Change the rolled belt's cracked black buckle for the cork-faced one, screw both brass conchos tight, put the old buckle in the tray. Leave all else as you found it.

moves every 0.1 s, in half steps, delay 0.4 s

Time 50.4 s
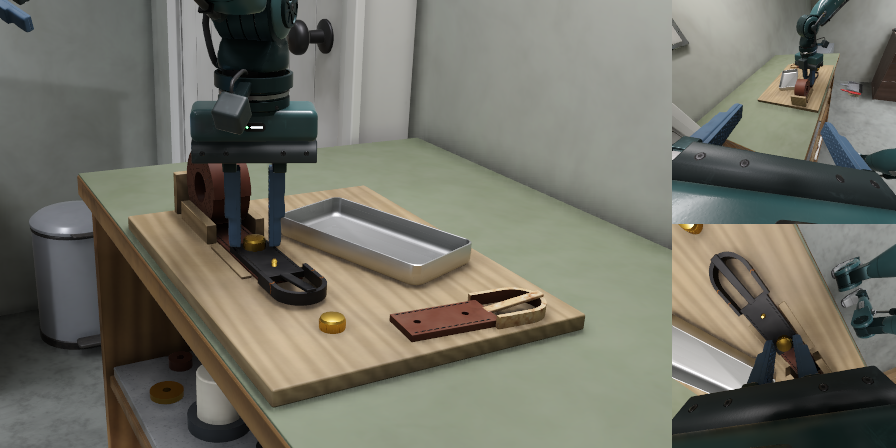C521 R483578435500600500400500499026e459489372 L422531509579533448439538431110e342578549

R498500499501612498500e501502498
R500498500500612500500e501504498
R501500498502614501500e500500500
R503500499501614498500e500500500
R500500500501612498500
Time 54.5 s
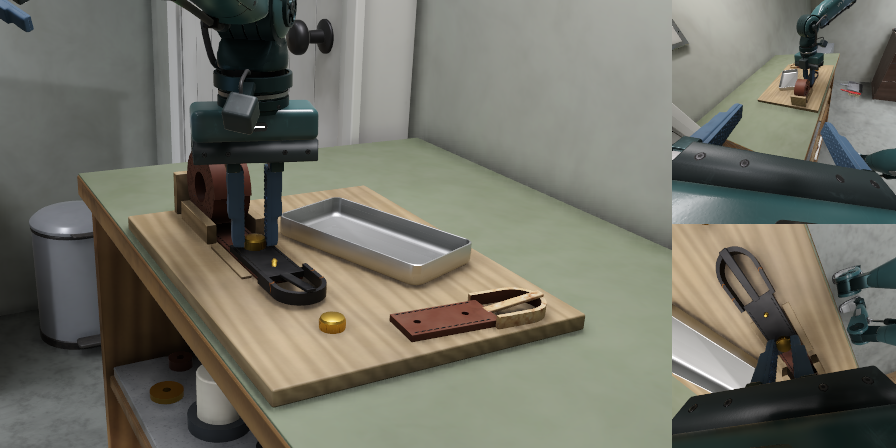C521 R483578435500600500405500470020e462498367 L422531509579533448439538431110e342578549

R500500500497388501500
R500500500497388501500
R500500500497386501500e500496504
R500500500500388500500
R500500500498388499500
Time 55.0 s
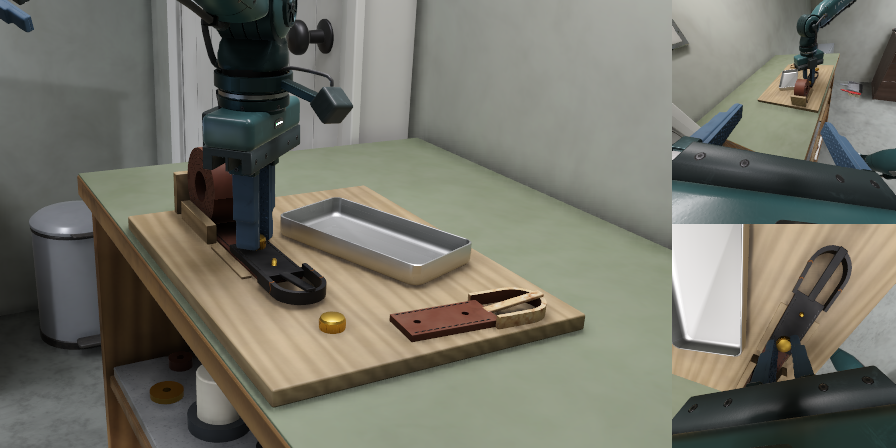C521 R483578435500600500476500403020e462497368 L422531509579533448439538431110e342578549

R500500500497396501510
R500500500497432501506
R500500500500482500500
R500500500500542500500
R500500500500588500500e498492504
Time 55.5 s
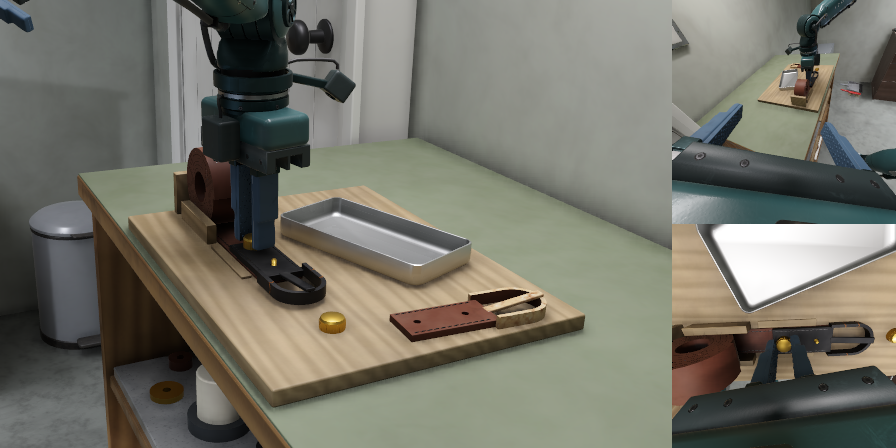C521 R483578435500600500570500429021e462498367 L422531509579533448439538431110e342578549

R500500500501608498500
R501500498501612498500
R500500500503612499500
R500500500502612501500e497488505
R500500500500612500500
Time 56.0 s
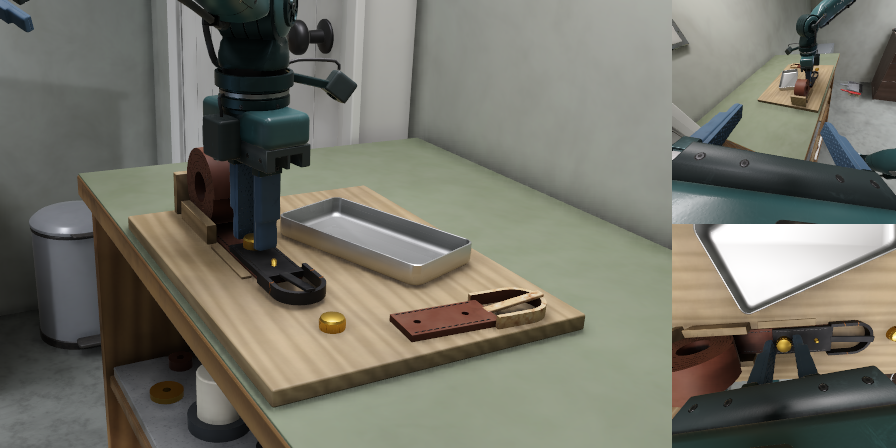C521 R483578435500600500553500415026e462497368 L422531509579533448439538431110e342578549

R500500500500614500500
R500500500501614498500
R500500500501614498500e493484508
R500500500501612498500
R500500500503614499500e497492505
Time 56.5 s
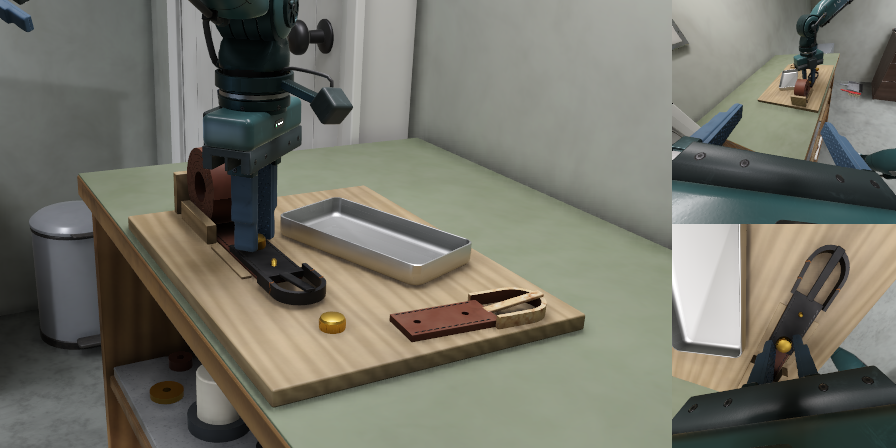C521 R483578435500600500465500406026e461493370 L422531509579533448439538431110e342578549

R500498500503614499500e500498500
R500500500500612500500e500500500
R500502500500610500500e500502500
R500500500501612498500
R500500500501612498500e501502498
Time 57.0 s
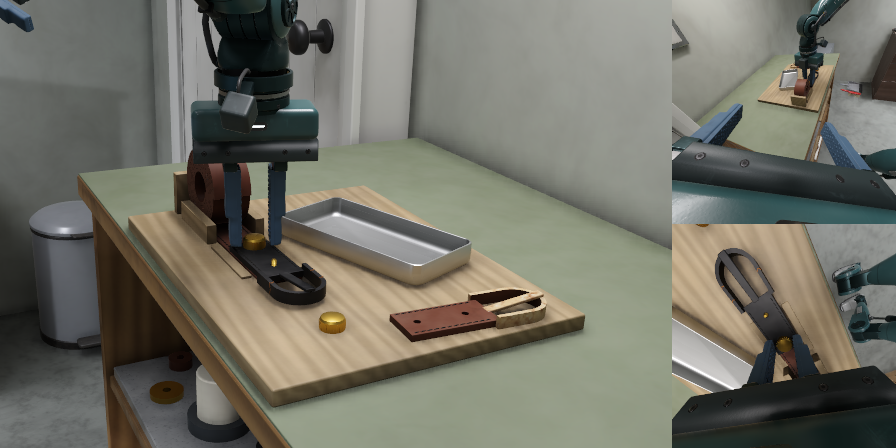C521 R483578435500600500400500493026e459489372 L422531510579533448439538431110e342578549

R500500500501612498500
R501502498502614501500e502504496
R500498500502616501500e501502498
R500500500500614500500e500500500
R500500500501612498500e500502500
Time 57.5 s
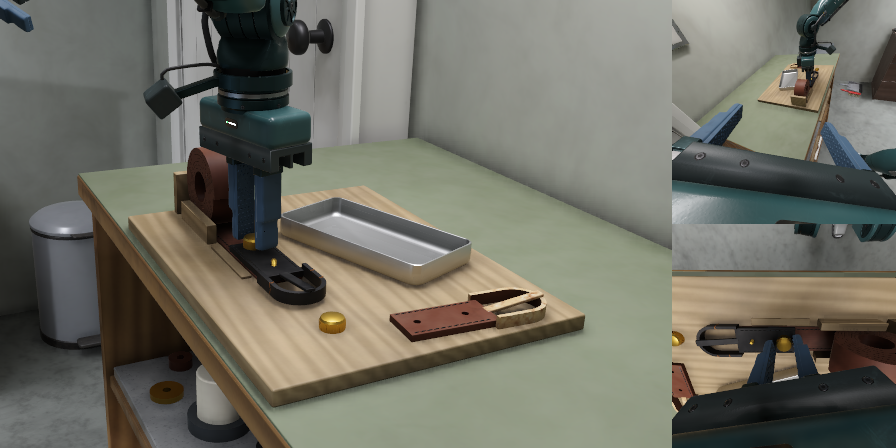C521 R483578435500600500441500581026e459489373 L421531509579533448439538431110e342578550

R499500502501612498500
R500500500500614500500e501502498
R500500500500614500500e503502499
R501502498500614500500
R500500500501614498500
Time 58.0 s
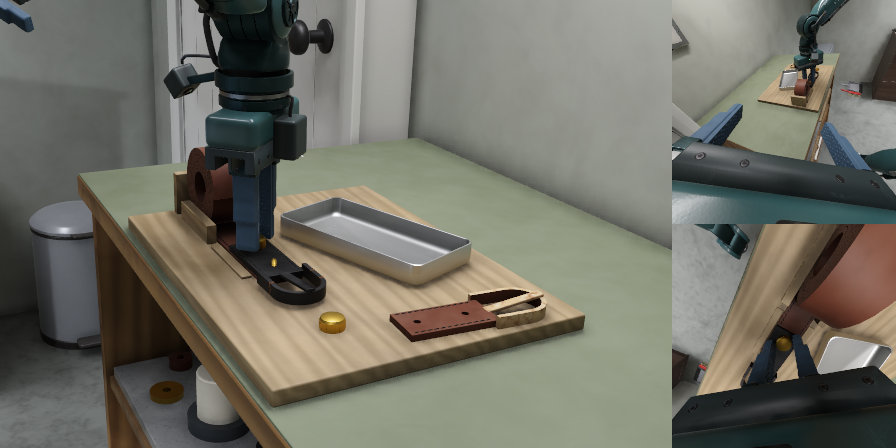C521 R483578435500600500530500595026e459489372 L422531509579532448439538431110e342578549

R499498502501606498500e490478515
R500498500500568500500
R501500498500524500500
hold
R498500499500500500484
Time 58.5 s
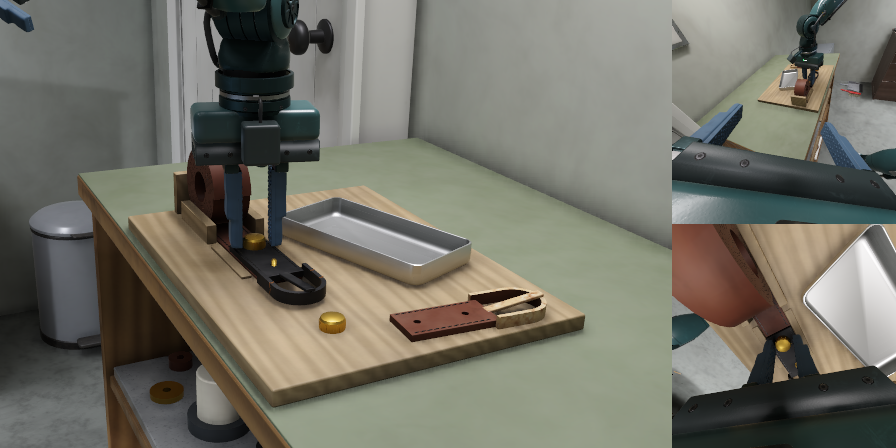C521 R483578435500600500599500513026e458486374 L422531510579533448439538431110e342578549

hold
R500500500
hold
hold
hold
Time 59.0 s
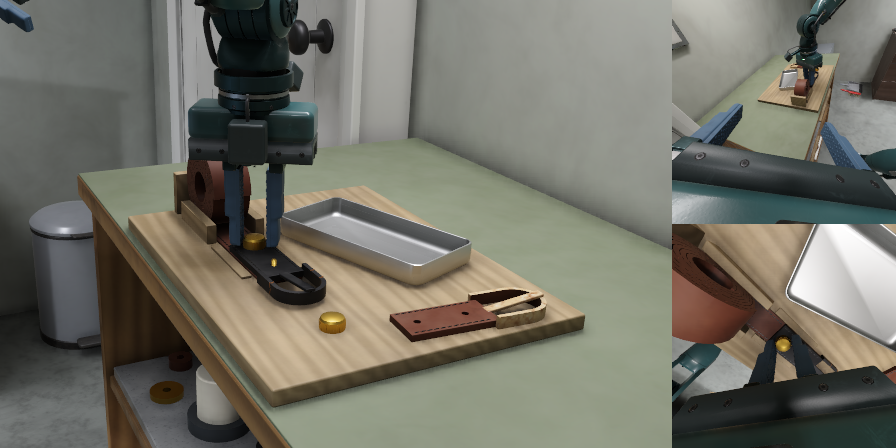C521 R483578435500600500600500493021e457485375 L422531509579533448439538431110e342578549

R502500501500454500500
R502500501500408500500
R502500501500386500500e511526481
R502500501500386500500
R500500500500386500500
R500500500500386500500e508524486
R500500500499388502500
